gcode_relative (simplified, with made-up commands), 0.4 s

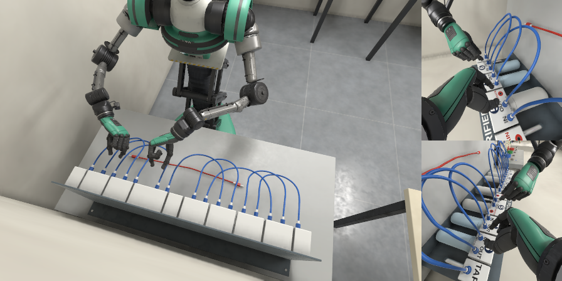R 640 -130 241, 83 -3 -56, 4 100 1, 14, tips 15 26 124, 15 67 125, 7 43 75, -10 40 66, -22 40 59. L 641 43 240, 82 1 -57, -1 100 0, 15, tips 15 -26 124, 15 -68 126, 6 -43 74, -10 -40 66, -21 -39 60. Base. Camera 876 329 1022, -43 -14 -89, -26 96 -2

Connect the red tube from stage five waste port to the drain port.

T1 G91 G1 X-42.3 Y16.6 Z-6.3 A0.4 B5.2 C-6.1 S14.3
T2 G91 G1 X-42.3 Y63.1 Z-7.7 A-0.2 B5.1 C6.1 S14.6
